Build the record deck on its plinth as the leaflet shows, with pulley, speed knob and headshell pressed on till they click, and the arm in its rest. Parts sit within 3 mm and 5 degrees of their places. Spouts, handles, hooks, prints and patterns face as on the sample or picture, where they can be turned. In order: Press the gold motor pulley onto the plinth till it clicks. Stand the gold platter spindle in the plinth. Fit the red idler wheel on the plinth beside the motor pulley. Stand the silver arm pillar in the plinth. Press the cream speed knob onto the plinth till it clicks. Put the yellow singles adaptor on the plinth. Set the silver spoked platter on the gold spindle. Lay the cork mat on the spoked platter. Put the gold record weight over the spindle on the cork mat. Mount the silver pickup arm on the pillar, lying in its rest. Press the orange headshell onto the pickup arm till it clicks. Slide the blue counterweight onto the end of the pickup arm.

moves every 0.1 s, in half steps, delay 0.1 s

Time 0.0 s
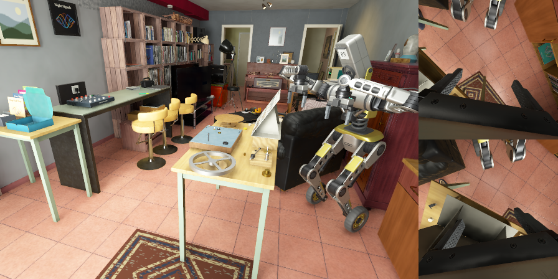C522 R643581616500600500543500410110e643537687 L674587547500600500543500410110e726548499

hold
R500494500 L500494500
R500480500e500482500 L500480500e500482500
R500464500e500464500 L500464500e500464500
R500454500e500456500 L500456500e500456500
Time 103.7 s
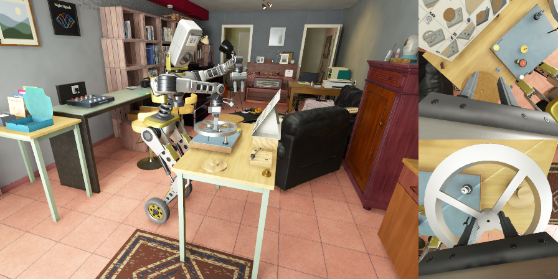C522 R512602556500600499499499400045e453537513 L555570659508597475404501472043e525540736

R510500596500476500500e568490536
R510502596500476500500e572492543
R512504597501476498500e569492546
R512506597503476499500e569498553 L500500500
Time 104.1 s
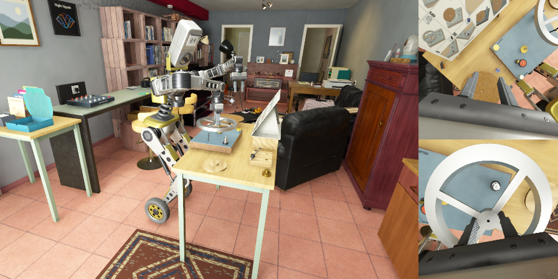C522 R514603578499600499517499401045e468535521 L555570659508597475404501472043e525540736

R511508594502476501500e567500558
R510512590500476500500
R508514583500478500500
R506514570500482500500
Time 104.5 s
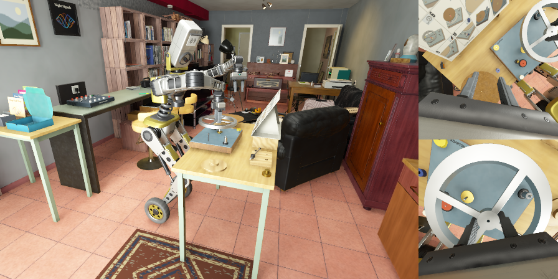C522 R516607598500600499535499406045e483535533 L555570659508597475404500472043e525540736

R504512556500486500500
R505510542501490498500
R504508527503494499500
R502502513
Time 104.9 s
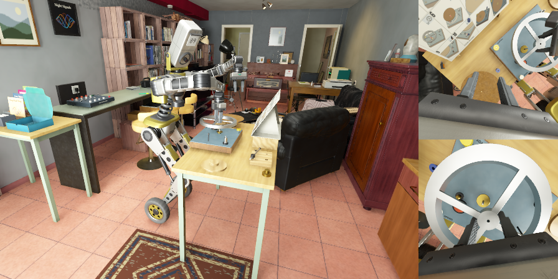C522 R517611609500600500543500410045e492538543 L555570659508597475404501472043e525540736

R500498506
hold
hold
hold
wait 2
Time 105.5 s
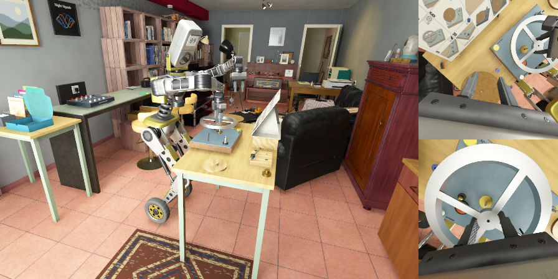C522 R517611610500600500544500410045e493539545 L555570659508597475404500472043e525540736

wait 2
R503500503
R505504504
R508512507498500499500
R510516508
R509516510
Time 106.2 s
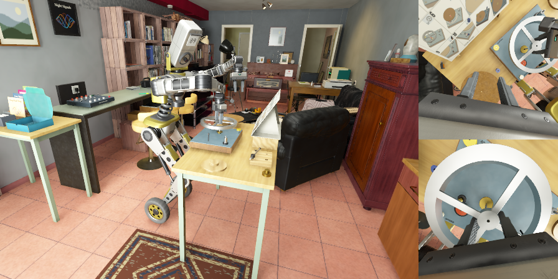C522 R518613611500600500544500410045e493540546 L555570659508597475404500472043e525540736

R510514508
R506512506
R503510503
R502510501
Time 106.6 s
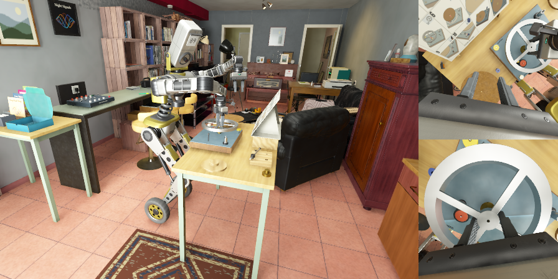C522 R520618613500600499544499410045e495542548 L555570659508597475404500472043e525540736

R500512500
R500514500
R500516500
R500520500
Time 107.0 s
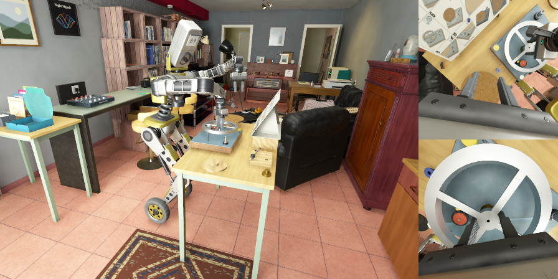C522 R521621613500600499544499410045e496544549 L555570659508597475404500472043e525540736

R498520499
R498516499
R499512502
R501506503
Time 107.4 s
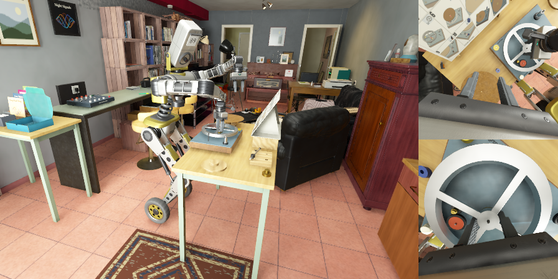C522 R520627613500600499544499410045e496547549 L555570659508597475404500472043e525540736

R500500500
hold
hold
hold
R500496500
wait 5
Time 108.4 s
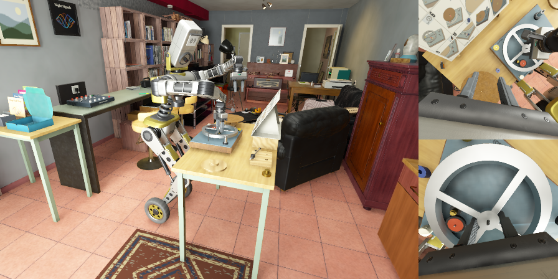C522 R520628613500600499544499410045e496548550 L555570659508597475404500472043e525540736

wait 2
R500502500500500500512 L498502506499498504486
R500504500 L496506511497494508500
R500498500 L493512521496490511500
R498488499 L488518530492486516500
R497472495 L483522537490482522500
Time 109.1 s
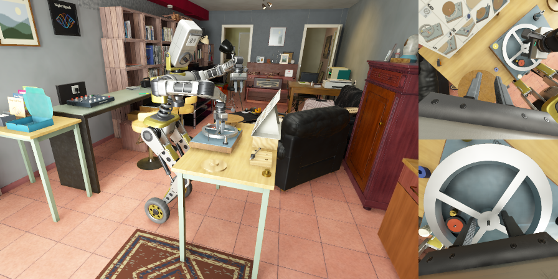C522 R521628613500600499544499410057e496548550 L554571662504596474405495468029e523542738

R495460490 L484524541489480526500
R491450478 L483524543489478526500
R482442466 L483524543487478525500
R474440451 L483524543485478525500
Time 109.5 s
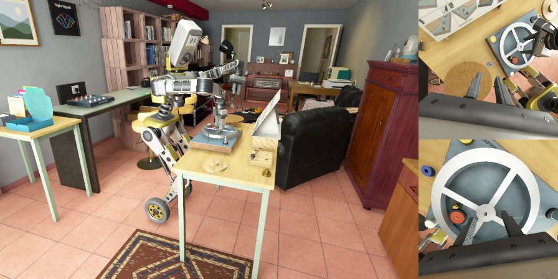C522 R519620610500600499544499410057e494543546 L550576670491594466414476456029e515547745

R470442439 L485524544485478525500
R468444432 L486524542484478524500
R467446430 L486524542484478524500
R464448431 L486526542482478521500
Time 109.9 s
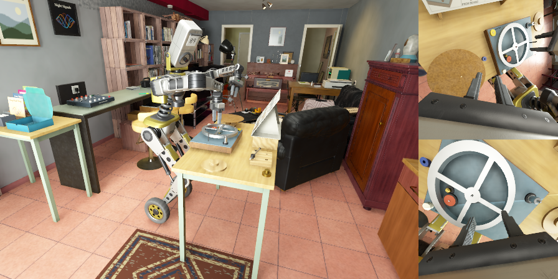C522 R513607598501600500544499410057e484536534 L547581680481586453428455447029e504552751

R464448431 L488526542480478521500
R467450430e424478451 L488526542480480521500
R467452430 L489526540481480519500
R465454429 L489528540479478518500e455518508
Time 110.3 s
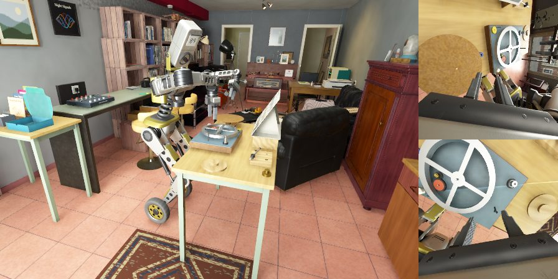C522 R506595583501600500544499410057e468531521 L544587689477574437446437444029e493556755

R463454427 L489528540477478518500
R462454424 L490528541477478518500
R462454420 L490528543478478516500
R460454419 L490530543476478515500
